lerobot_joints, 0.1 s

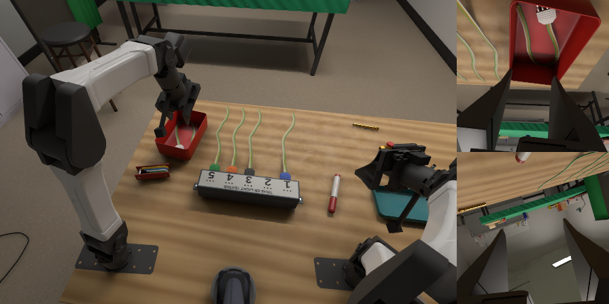R joints -44 -42 147 36 36 -35, 283 -343 925, 83 32 -46, -29 95 15, 75. L joints 17 14 85 60 93 2, 428 193 939, 36 -5 -93, 25 97 4, 52. Camera -85 5 1439, 62 4 -78, 7 -100 0
{"right_j1.pos": -43.6, "right_j2.pos": -42.0, "right_j3.pos": 146.5, "right_j4.pos": 35.9, "right_j5.pos": 36.3, "right_j6.pos": -34.5, "right_grip.pos": 100, "left_j1.pos": 17.4, "left_j2.pos": 14.2, "left_j3.pos": 84.7, "left_j4.pos": 59.8, "left_j5.pos": 93.2, "left_j6.pos": 2.2, "left_grip.pos": 69}

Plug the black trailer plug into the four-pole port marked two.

{"right_j1.pos": -43.6, "right_j2.pos": -42.0, "right_j3.pos": 146.5, "right_j4.pos": 35.9, "right_j5.pos": 36.3, "right_j6.pos": -34.5, "right_grip.pos": 100, "left_j1.pos": 22.7, "left_j2.pos": 14.3, "left_j3.pos": 84.6, "left_j4.pos": 61.2, "left_j5.pos": 95.2, "left_j6.pos": 9.0, "left_grip.pos": 69}
